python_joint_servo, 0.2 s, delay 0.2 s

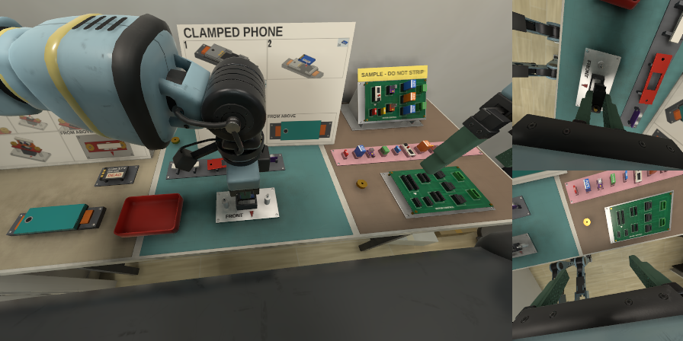R joints 156 76 -90 133 119 -107 62, 329 -326 217, 0 0 -100, 0 -100 0, 110. L joints 136 14 -98 112 -79 81 7, 391 -2 83, -1 0 -100, 100 0 -1, 19. Torso joints 330. Base. Camera 209 -7 416, 56 -6 -83, -10 -99 0
right.servo_j([2.714, 1.329, -1.572, 2.325, 2.071, -1.873, 1.074])
right.gripper.move(0.110)
left.servo_j([2.374, 0.242, -1.713, 1.960, -1.376, 1.410, 0.116])
left.gripper.move(0.019)
torso.move(0.330)
base.move(0.000, 0.000, 0.000)

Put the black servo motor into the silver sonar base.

left.servo_j([2.360, 0.243, -1.725, 1.977, -1.398, 1.397, 0.121])
left.gripper.move(0.001)
